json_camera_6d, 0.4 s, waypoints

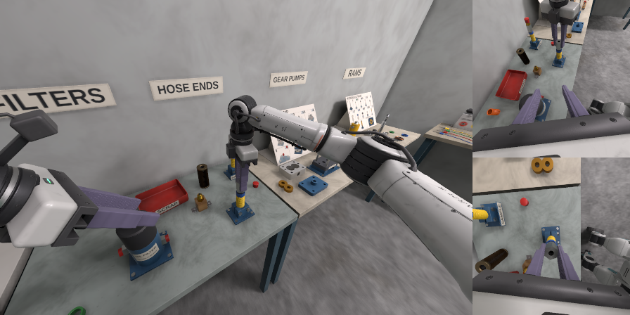R 17 92 548, 0 84 54, 32 51 -80, 30. L -192 109 320, 33 39 86, 84 30 -46, 56. Base. Camera 1328, 0 -84 -54
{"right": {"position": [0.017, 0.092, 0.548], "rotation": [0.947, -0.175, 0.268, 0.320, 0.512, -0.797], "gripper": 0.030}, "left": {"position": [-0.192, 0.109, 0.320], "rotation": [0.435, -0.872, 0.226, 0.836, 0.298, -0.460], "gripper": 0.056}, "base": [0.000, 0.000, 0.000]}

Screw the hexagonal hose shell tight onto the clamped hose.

{"right": {"position": [0.016, 0.093, 0.547], "rotation": [0.999, -0.030, 0.042, 0.051, 0.539, -0.841], "gripper": 0.045}, "left": {"position": [-0.192, 0.109, 0.319], "rotation": [0.435, -0.872, 0.226, 0.836, 0.298, -0.460], "gripper": 0.056}, "base": [0.000, 0.000, 0.000]}
